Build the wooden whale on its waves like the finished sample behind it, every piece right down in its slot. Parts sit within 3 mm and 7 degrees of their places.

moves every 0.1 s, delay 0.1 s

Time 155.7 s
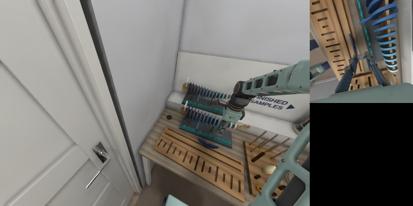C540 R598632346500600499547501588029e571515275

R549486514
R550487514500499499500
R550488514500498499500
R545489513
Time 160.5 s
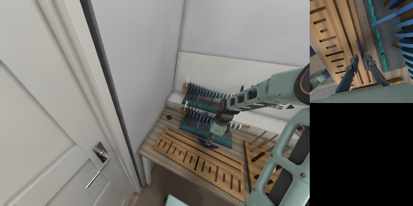C540 R584653341500600500551500586024e570518281

R501522500
R501515500500500500476
R500508500
hold
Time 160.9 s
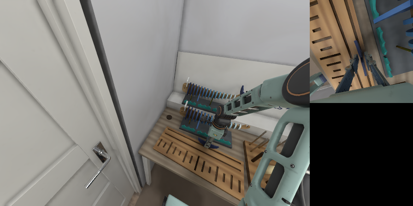C540 R585661341500600500552500586022e573522286

R500501500
hold
R500499500
R500497500
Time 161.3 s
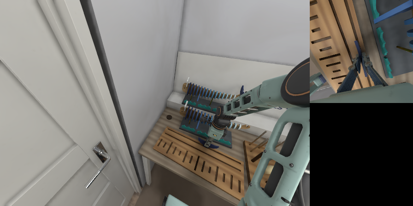C540 R585661341500600500551500586007e573523286

R500491500
R501483500500501500500
R506470501500504500500
R511459502500508500500
